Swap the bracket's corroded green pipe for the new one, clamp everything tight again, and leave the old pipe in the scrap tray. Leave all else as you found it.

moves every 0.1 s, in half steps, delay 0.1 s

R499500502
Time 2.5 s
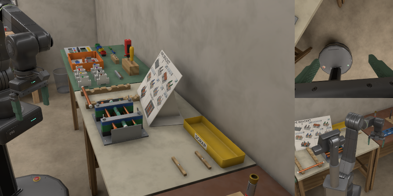C527 R407623452500600500458500409110e355522517

B503499500
B510495500
B519491500
B528486500
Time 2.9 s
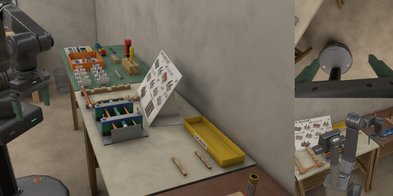C527 R410622449500600500458500409110e358522513

B537482500
B545479500
B550476499
B554474499
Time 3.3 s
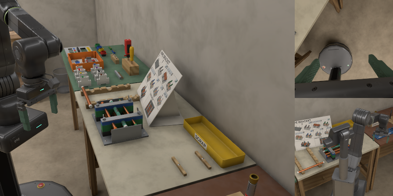C527 R424623433500600500458500409110e372522497

B557473500
B559472500
B558472500
B557473500
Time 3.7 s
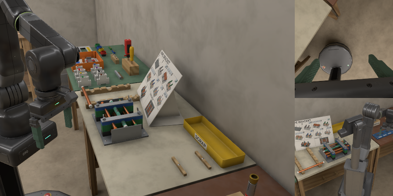C527 R442623410500600500458500409110e390522475

B553475500
B549477499
B542479499
B535483500
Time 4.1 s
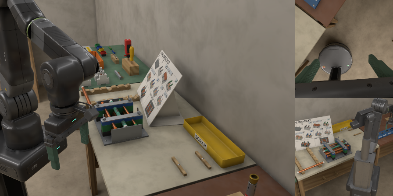C527 R458623391500600500458500409110e406522456

B527487500
B518492500
B508496500
hold
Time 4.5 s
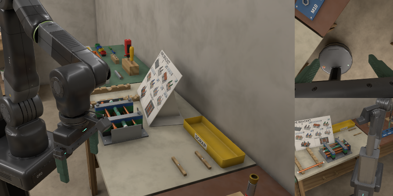C527 R464623384500600500458500409110e412522449

hold
hold
hold
hold
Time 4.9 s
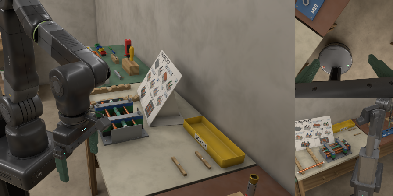C527 R463623384500600500458500409110e412522449

hold
R501500516500502500460
R507504532500506500460
R513506557500508500460
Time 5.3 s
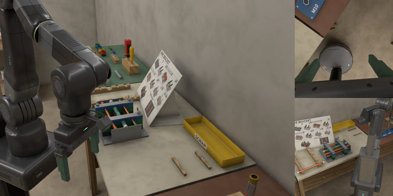C527 R464623386500600500457500410110e412522449

R517508576500510500500
R521510593500510500460
R523514601500510500460
R524514606501510498469
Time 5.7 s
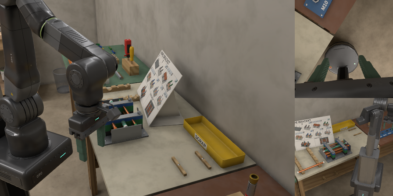C527 R469626407499600500449499414046e408520458

R524514606501510498500
R523512603500512500500
R524512604500512500500
R524514604503510499500
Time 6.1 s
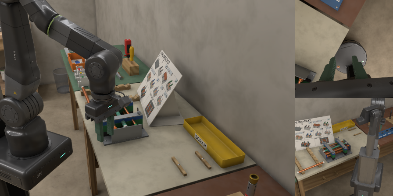C527 R475629430499600499442499419035e405519464

R524514604503510499500
R524514604503510499500
R524514604501510498500
R525514602501510498500
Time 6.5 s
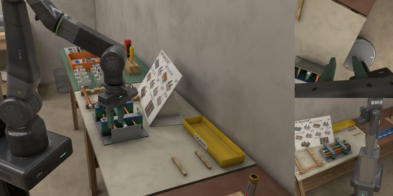C527 R480632453500600499436499423035e407520468

R524512604502510501500
R524512604502512501500
R527514603503512499500
R525514602503510499500
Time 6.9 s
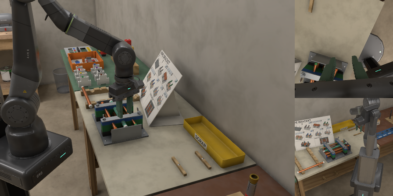C527 R485635473500600499430499429035e411520472

R524514604501510498500
R526514605500508500500
R527512603502506501500
R525514602
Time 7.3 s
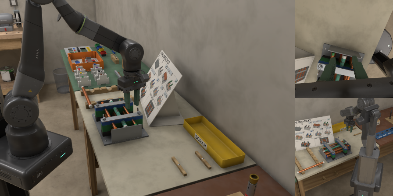C527 R492639499499600499425499434035e420524483

R525514602
R524512595
R519510582
R512508559
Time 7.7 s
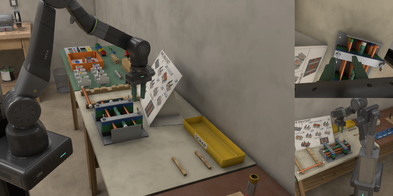C527 R497641518499600499425499434035e426527491

R508504535
R506500516
hold
hold
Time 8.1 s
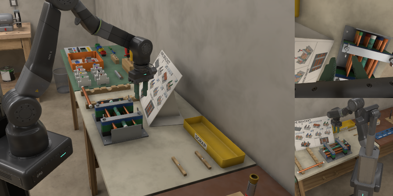C527 R499642525500600500425499434035e429530496

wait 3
R496498498
hold
R497498497
hold
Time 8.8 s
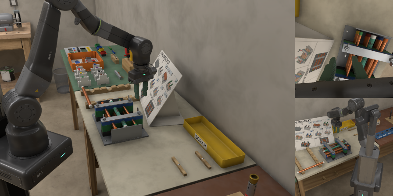C527 R498642525500600500425500434035e429530496

hold
R495506497
R492518494
R490534493
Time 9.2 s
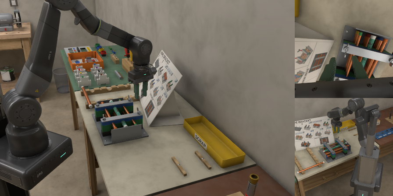C527 R498643525500600500425500434035e429530496

R490548493
R492558494
R495560496
R497548497
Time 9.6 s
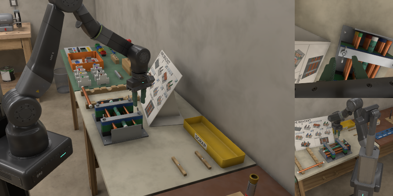C527 R496655524499600500425499434035e434533500

R498534499
R498522499
R498512499
R499504497
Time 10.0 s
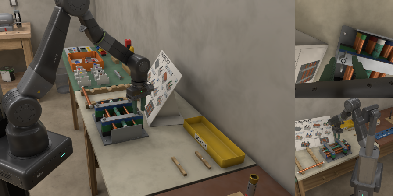C527 R496662524500600500425499434035e437536502

hold
hold
R498498499501498498464
hold
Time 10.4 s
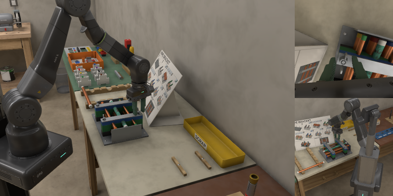C527 R496663524500600500425500434035e437536502

R498498499500500500500
hold
hold
hold
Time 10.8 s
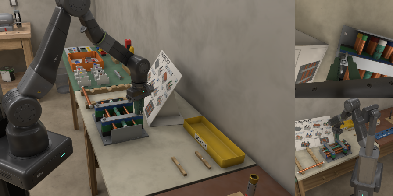C527 R496662524500600500425500433016e437536502

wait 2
R497498497500456500500
R497498497500410500500
R496500498500394500500
R496500498498394499500
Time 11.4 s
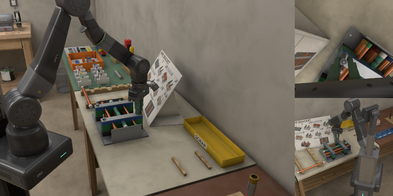C527 R496662524500600500460500408016e437536502

R497500497498394499500
R497500497499400502540
R497500497499438502540
R497500497500478500540
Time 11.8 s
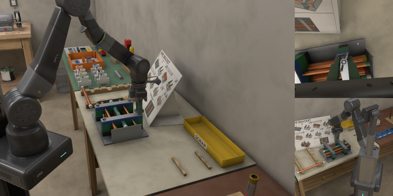C527 R496662524500600500535500406016e437536502

R497500497500496500540
R498498499500500500532
R498498499
R497500501
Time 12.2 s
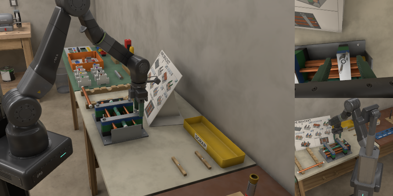C527 R496662524500600500537500407056e437536502

R493500510
R494498522
R511498529
R525498536
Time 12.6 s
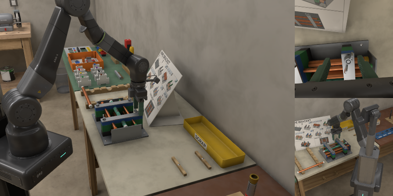C527 R497662528500600500537500407060e437537504

R512500545
R486498549
R461498532
R447498509
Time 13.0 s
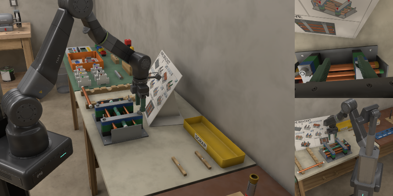C527 R495662537500600500537500407061e436538508

R447498482
R458498463500500500500
R483498450
R511498448
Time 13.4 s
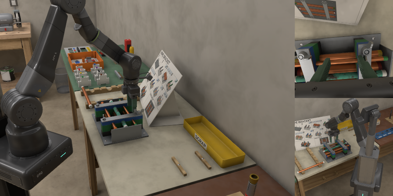C527 R487662531501600500537500407060e432534505

R534498465
R550498488
R551500515
R542500533
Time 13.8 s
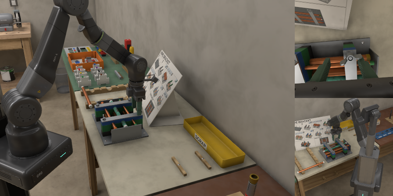C527 R496662528500600500537500407060e437536504

R516498547
R486498549
R461498532
R446498508
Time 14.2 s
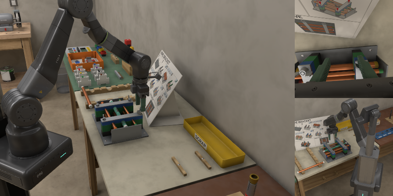C527 R495662537500600500537500407061e436538508

R447496482
R457498465
R483498452
R511498448
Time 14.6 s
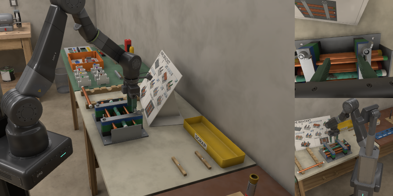C527 R487662531500600500537500407060e431534504

R537498464
R550498488
R551500515
R542500533
